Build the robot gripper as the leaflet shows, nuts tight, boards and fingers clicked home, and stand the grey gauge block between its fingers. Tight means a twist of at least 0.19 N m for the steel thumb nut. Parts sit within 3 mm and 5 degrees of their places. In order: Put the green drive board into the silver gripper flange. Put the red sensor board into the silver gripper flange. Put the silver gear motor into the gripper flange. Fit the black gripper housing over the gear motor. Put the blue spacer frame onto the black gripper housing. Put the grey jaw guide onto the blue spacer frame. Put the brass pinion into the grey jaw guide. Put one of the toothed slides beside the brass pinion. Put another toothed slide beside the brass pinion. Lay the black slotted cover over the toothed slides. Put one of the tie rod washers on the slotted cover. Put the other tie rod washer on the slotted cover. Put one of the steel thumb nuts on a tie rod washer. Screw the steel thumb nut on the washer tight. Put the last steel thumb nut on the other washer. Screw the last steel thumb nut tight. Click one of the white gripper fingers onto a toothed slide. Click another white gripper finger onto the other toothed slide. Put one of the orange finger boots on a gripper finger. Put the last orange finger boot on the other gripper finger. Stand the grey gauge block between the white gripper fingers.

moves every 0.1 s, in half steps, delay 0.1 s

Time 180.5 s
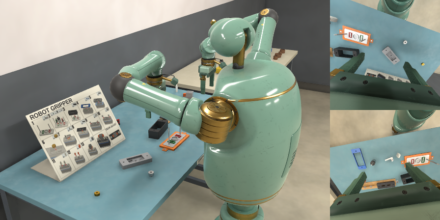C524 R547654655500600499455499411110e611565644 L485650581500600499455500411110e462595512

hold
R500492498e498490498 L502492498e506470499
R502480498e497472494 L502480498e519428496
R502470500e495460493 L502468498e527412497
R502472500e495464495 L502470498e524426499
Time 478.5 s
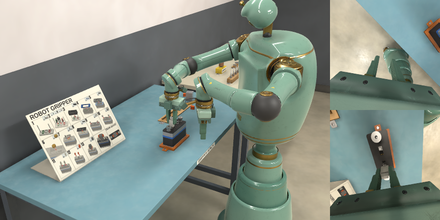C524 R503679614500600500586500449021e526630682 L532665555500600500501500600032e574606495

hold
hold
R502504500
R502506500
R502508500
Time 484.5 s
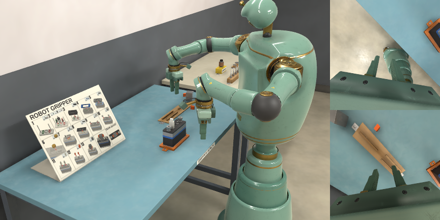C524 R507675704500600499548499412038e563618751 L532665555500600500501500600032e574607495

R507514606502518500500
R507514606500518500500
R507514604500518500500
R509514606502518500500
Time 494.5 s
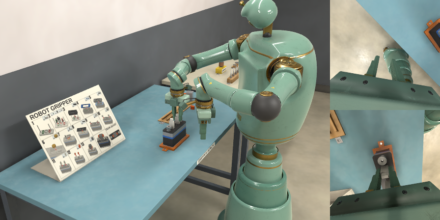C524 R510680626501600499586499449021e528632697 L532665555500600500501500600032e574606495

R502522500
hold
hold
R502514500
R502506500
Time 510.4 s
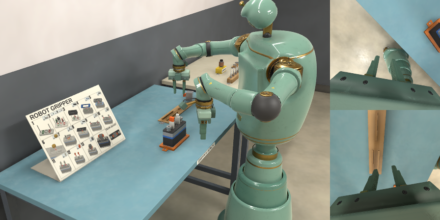C524 R514672694501600499598499480041e559624748 L532665555500600500501500600032e574607495

R517518607500486500500
R517520607500488500500
R517520605502488500500
R517522605502488500500
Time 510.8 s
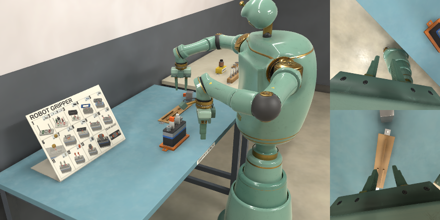C524 R518676717501600500599499490041e576616757 L532665555500600500501500600032e574607495

R517524605500488500500
R517524605500486500500
R517526605500486500500
R517532603500488500500
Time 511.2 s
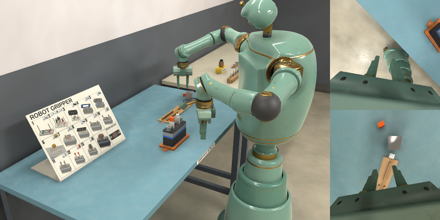C524 R521682740501600500600499499041e586606761 L532665555500600500501500600032e574607495

R516534599502488502500
R515536589502490502500
R513538574502492500500
R509538554500492500500
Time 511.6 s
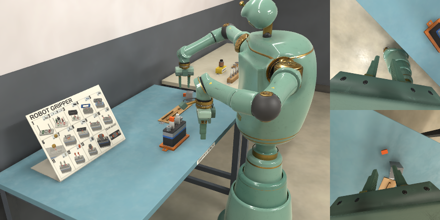C524 R524690761500600500600500507041e589602761 L532665555500600500501500600032e574607495

R505536537500494500500
R504526519
R501518506
R500510502
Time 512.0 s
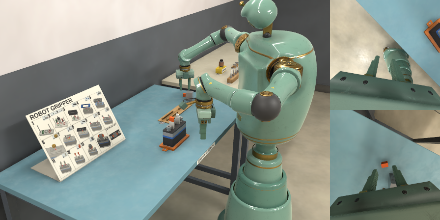C524 R525697768500600500599500510041e588605761 L532665555500600500501500600032e574607495

hold
hold
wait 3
R500498498
hold
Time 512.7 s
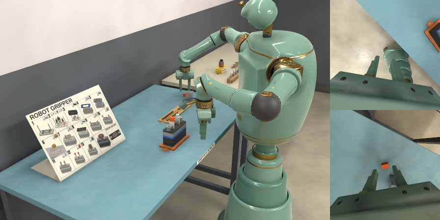C524 R525698768500600500599500510041e587606761 L532665555500600500501500600032e574607495

hold
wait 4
R502508500
R502520502
R500532502
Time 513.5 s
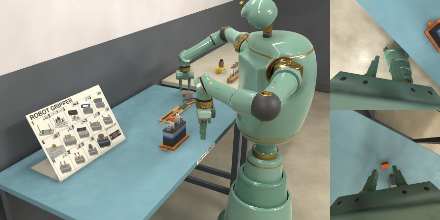C524 R525698768500600500599500510041e587606761 L532665555500600500501500600032e574607495

R500538502
R502530502
R500518500
R500508500
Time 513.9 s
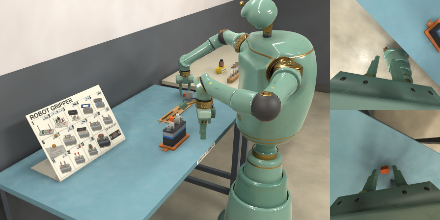C524 R525705768500600500599500510041e585611761 L532665555500600500501500600032e574607495

hold
hold
R500500500500500500469
hold
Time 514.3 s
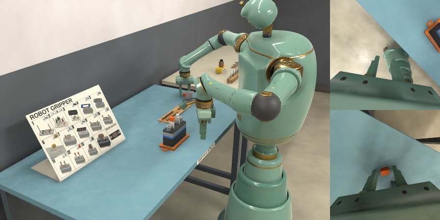C524 R525707768500600500599500510041e585611760 L532665555500600500501500600032e574607495

hold
hold
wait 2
R502490500
R502478500
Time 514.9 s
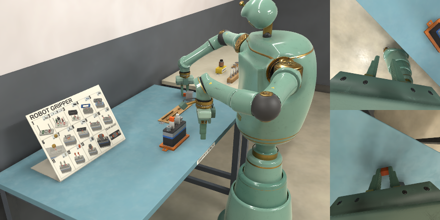C524 R525707768500600500599500510021e585611760 L532665555500600500501500600032e574607495

R500458498
R501442494500502500500
R497434473500504500500
R494434449500506500500
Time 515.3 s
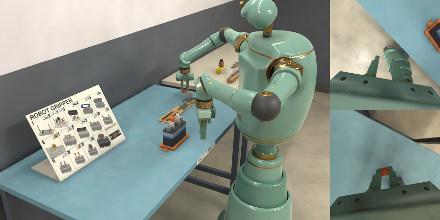C524 R525698768500600500600500510021e587606761 L532665555500600500501500600032e574607495

R493448427498510500500
R489460410498512500500
R488468402498512500500
R489472398498512498500
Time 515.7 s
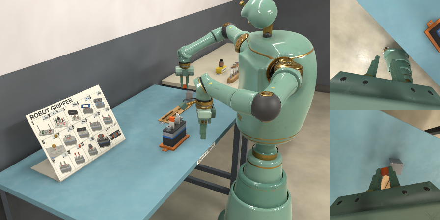C524 R523686753499600500600501503021e589601761 L532665555500600500501500600032e574607495

R489476396500514498500
R489476398500514500500
R489478398498512500500
R489478398498512500500
